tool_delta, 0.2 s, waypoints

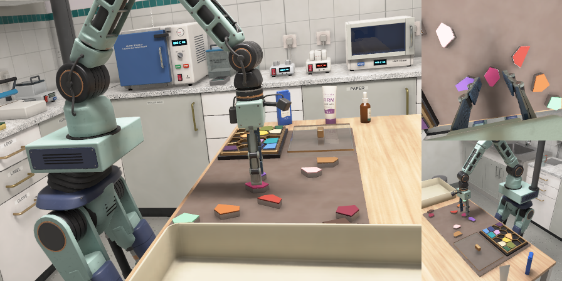R 69 385 1033, 0 100 0, -16 0 -99, 61. Base. Camera 447, -3 27 96, 99 12 0

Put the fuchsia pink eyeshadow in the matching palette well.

R500500511500500501500
